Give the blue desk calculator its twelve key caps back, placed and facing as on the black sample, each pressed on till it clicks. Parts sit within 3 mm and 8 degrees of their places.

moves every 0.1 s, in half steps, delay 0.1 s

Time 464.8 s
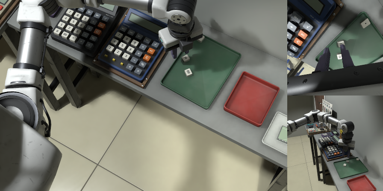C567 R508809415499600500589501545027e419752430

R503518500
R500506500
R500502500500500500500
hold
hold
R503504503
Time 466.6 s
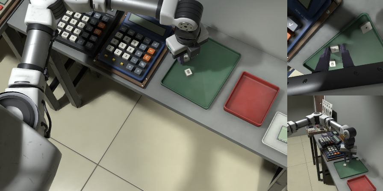C567 R510816416500600500588500548025e420754431

hold
hold
hold
R500492500
R500478500e497498500
R489462501500488500500
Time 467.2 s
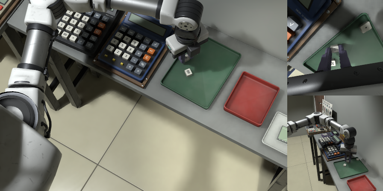C567 R510814416500600500588500548019e420754430

R470448502500468500500
R449442503500448500500
R435450501500434500500
R428460503500428500500
R427470505499426502500
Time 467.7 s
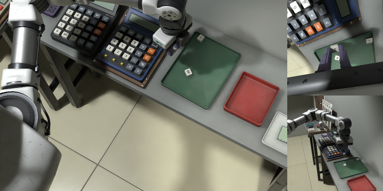C567 R496801417501600500556499583019e406746430

R427480505499424502500
R428486503499424502500
R428488503499424502500
R425492504500424500500
R425496504502424501500
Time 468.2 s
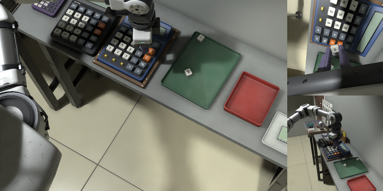C567 R477797418501600500489500599019e386740425

R425498504499424502500
R428502503499424502500
R427506505500424500500
R433508503500432500500
R443510503499442502500e447496467
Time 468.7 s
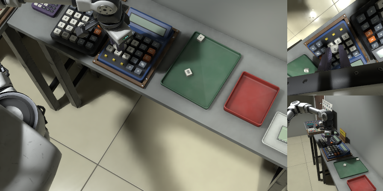C567 R458798419501600500429501570019e367735416

R458512502499456502500e463500475
R473514501500472500500e477502484
R486512501502486501500e488500493
R494506501
hold
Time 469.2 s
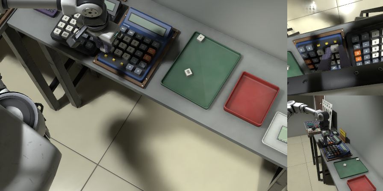C567 R451801419500600500414500551019e361736412

R500500500500500500500
hold
R500512500
R501530498500502500500
R501542498
R501538498500502500500
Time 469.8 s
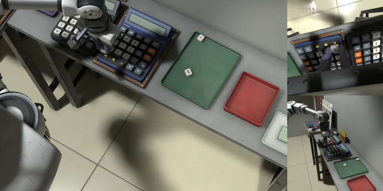C567 R451805419500600500414500552019e361738413

R500528500
R500516500
R500510500
hold
R500500500
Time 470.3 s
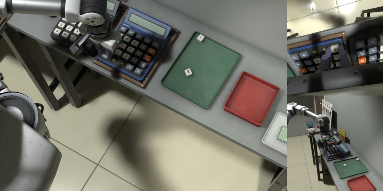C567 R451811419500600500415500552019e361740414

hold
hold
R500500500500500500510
R500500500500500500507
hold
hold
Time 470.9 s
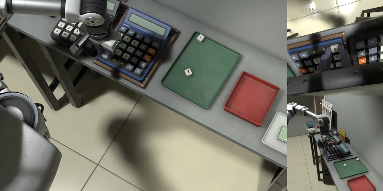C567 R451810419500600500415500552029e361740414

R498496499
R497490497
R498490496500500500474
R500494497
hold
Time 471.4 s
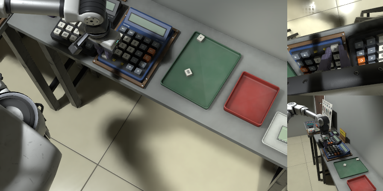C567 R451809418500600500415500552005e361739413

hold
hold
hold
R500508500
R500514500
R500516500
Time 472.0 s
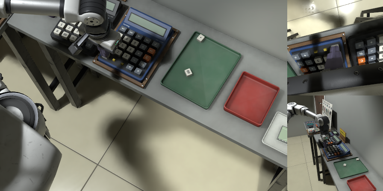C567 R451810418500600500415500552000e361740414

R500514500
R500518500
R500520500
R500520500
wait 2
R501496498
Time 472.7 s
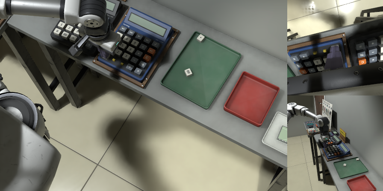C567 R451811418500600501415500552000e361740414

R507476498499502502527
R533458494500510500500
R563454486498518499500
R588466481500526500500
R602476479500530500500
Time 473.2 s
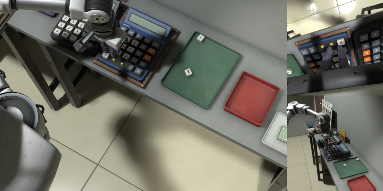C567 R460803416500600500420500560027e372736419

R609486477500532500500
R610494476500534500500
R610504476500534500500
R610512476500532497500
R609522477500532497500
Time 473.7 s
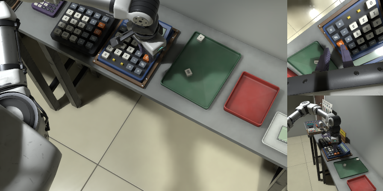C567 R488801410499600500441500581027e403736428

R603530478501530498500e608534510
R583538483500526500500e589536505
R560544487500518500500e564528500
R533538494501510498500
R514528499
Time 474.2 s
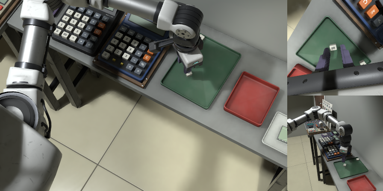C567 R510810405499600500461500592027e424743429

R504514501
hold
hold
hold
R498508499
R498514496
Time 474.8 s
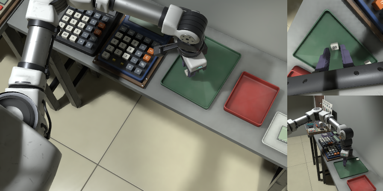C567 R511813405500600500462500592027e424745429

R497516497
R498514499
hold
hold
hold
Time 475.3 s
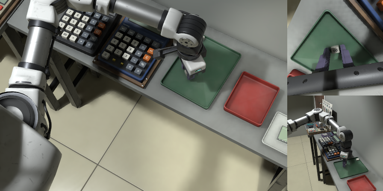C567 R511816404500600500462500592027e424746429

R500500500500502500473
hold
hold
hold
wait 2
R500492500
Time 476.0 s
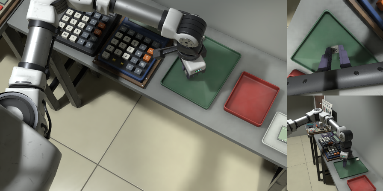C567 R511816404500600500462500593019e424746429

R500478500
R490460502500514500500
R474446507500536500500
R457444509498556499500
R446452513498570499500
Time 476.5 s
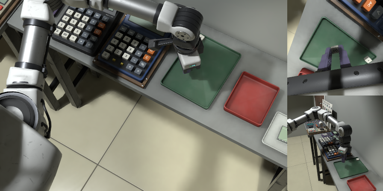C567 R506805405500600500485500599019e418741429

R442464512499576502500
R442474512499578502500
R442480512500580500500
R442484512500580500500
R442488512500578500500
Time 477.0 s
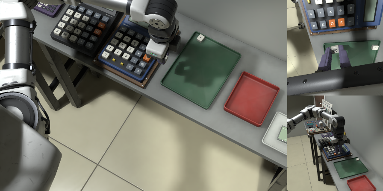C567 R490798409501600500554500584019e402742429

R442492512499578502500
R442494512499580502500
R440496511500580500500e442530492
R442498512500578500500
R442502512500578500500
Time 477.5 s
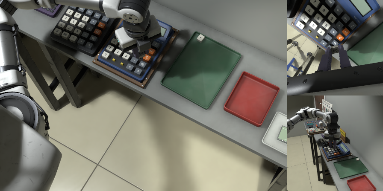C567 R475797412500600500596500528019e386749427

R442504512500580500500
R440506513500580500500e438512478
R444508512499572502500e440492475
R454510509499562502500e451496478
R467512506500546500500
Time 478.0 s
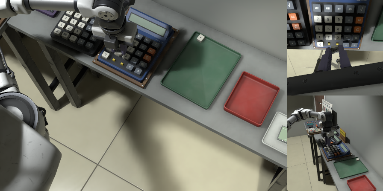C567 R460798415500600500592500462019e370752422

R479514504500530500500
R489510501500516500500
hold
R499502502
hold
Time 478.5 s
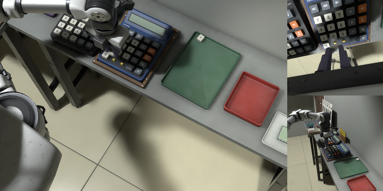C567 R457800416500600500586500449019e367754420

hold
R501520498
R500540497
R498542499
R500532500
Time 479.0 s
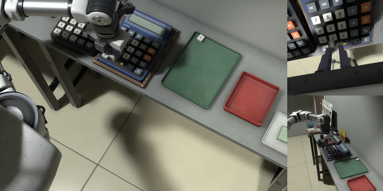C567 R457807415500600500586500449019e367757420

R500522500
R500514500
R500506500
hold
hold
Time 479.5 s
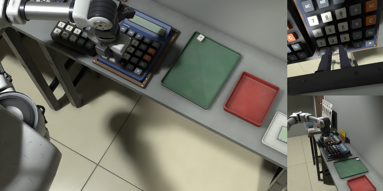C567 R457810415500600500586500449019e367759420

R500500500500500500510
R500500500500500500507
hold
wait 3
R500498500
R500492500
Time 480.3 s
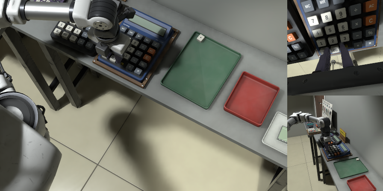C567 R457810415500600500586500449026e367759420

R500492500500500500474
R500496500
hold
hold
hold
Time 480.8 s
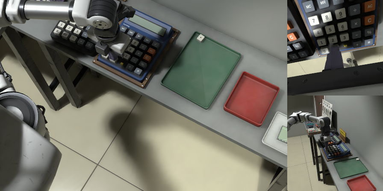C567 R457809415500600500586500449000e367758420

hold
R500506500
R500512500
R500516500
R500516500
R500518500
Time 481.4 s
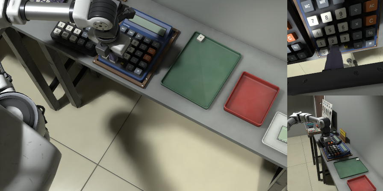C567 R457811415500600500586500449000e367759420

R500522500
hold
hold
R500496500
R508472499499502502538
R537454499500504500500
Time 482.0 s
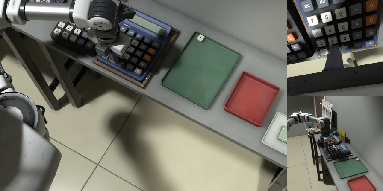C567 R458809415500600500586500448000e367758420

R568452499500506500500
R596466503500506500500
R612480511500508500500
R618490516500508500500
R619498524500508500500
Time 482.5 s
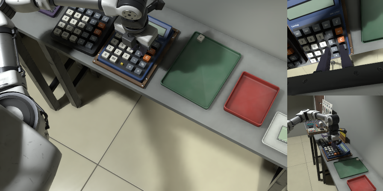C567 R482800417499600499582500443038e393752429

R617508530501508498500
R615516536501506498500
R612524539501506498500
R607532543501506498500
R589538539501506498500
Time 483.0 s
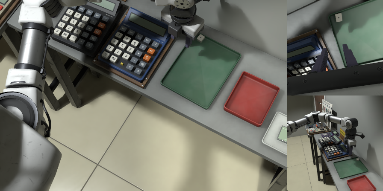C567 R512805426499600499579500438038e422753430

R566540530
R538536520
R517528511
R505516507
hold
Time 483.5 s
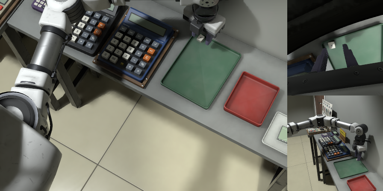C567 R522812431500600500578500437038e432757429

hold
hold
R502508501500502500500
R503514503
R503516503
R503512500
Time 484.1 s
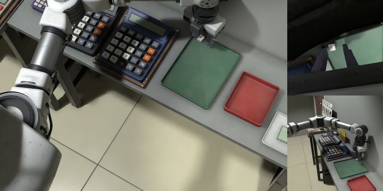C567 R523814431500600500577500436038e432758429

R501508498
hold
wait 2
R500500500500500500462
hold
hold
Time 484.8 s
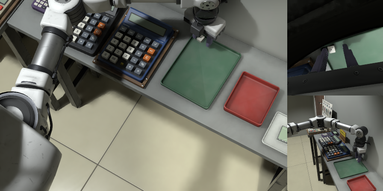C567 R523816431500600500577500436038e432759429

hold
hold
hold
R500492500
R500478500
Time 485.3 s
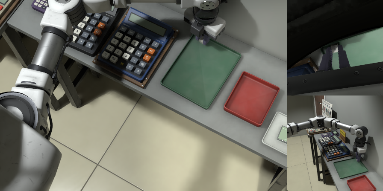C567 R523815431500600500577500436016e432758429

R488462493500490500500
R467450481502476501500
R441444471502460501500
R422446460500446500500e426476509
R410456455497434500500e414482508
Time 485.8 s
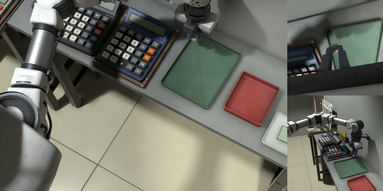C567 R512803425500600501591500459016e421752430

R404468456499428502500
R405476459499424502500
R405484462499424502500
R408490467499424502500
R413494474499424502500
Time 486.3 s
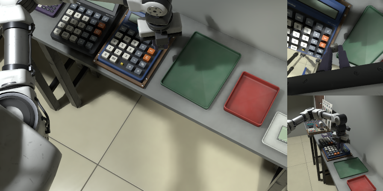C567 R487797415500600501597500526016e398746429

R415498480497424500500
R417504485497424500500
R426508489499430502500
R441512493499442502500
R458514497500458500500
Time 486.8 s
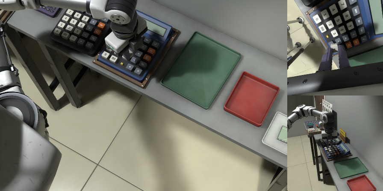C567 R467798411500600500562500578016e377743423

R474514500500472500500
R487512500500486500500
R494506501
hold
R500500500
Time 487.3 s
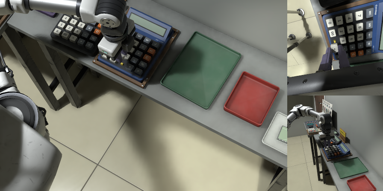C567 R463801411500600500551500586016e373744421

hold
R500510500
R500530500
R501540498
R501536498502500501500
R498526499
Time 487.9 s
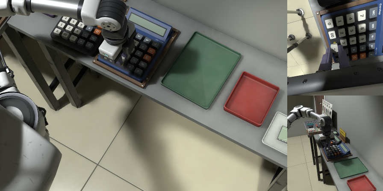C567 R463807411500600500551500586016e374746422

R500518500
R500510500
hold
hold
hold
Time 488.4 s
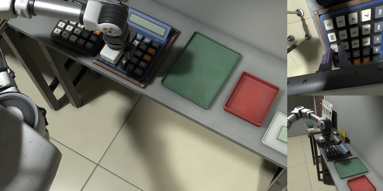C567 R463810411500600500551500586016e374747422

R500500500500498500510
R500500500500498500507
hold
hold
hold
hold
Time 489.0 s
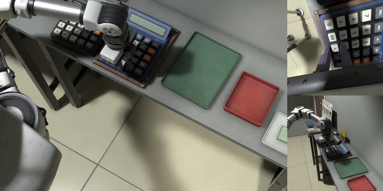C567 R463810411500600500551500586023e374747422

R499496502
R495492503
R495492503500500500477
R496496502
hold
hold
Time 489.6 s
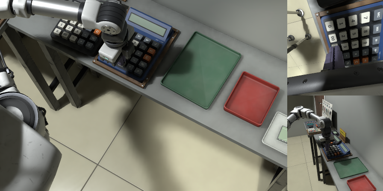C567 R462809411500600500551500586000e372747422

hold
hold
R500506500e499510502
R500514500
R500516500
R500516500
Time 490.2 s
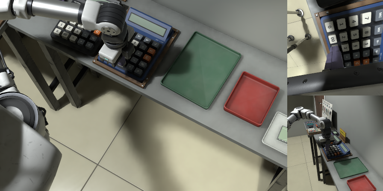C567 R462810411500600500551500586000e372749422

R500518500
R500520500
R500520500
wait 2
R500498500
R500474500497500500540
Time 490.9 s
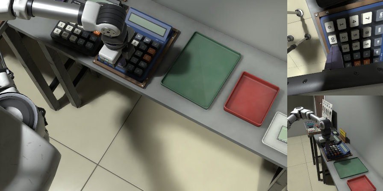C567 R462811411500600500551500586000e372749422

R497446503498500499540
R493426505500500500540
R491414508500500500540
R490410510500500500540
R488416511500500500540
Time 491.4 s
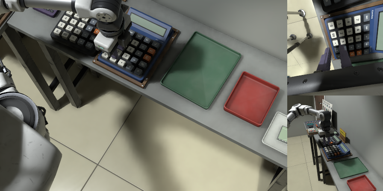C567 R461792413500600500551500586036e370740419

R490432510500502500534
R492454507
R495472503499500502500
hold
R500496500
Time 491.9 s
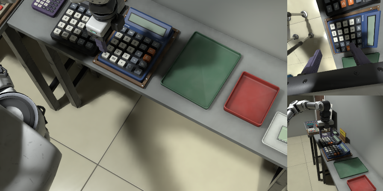C567 R459780414500600500551500586070e369735417

R500500500
hold
hold
hold
hold
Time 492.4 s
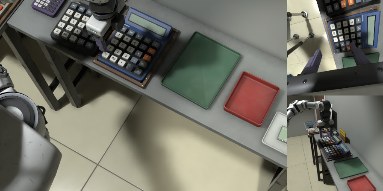C567 R459780414500600500551500586070e369735417

hold
hold
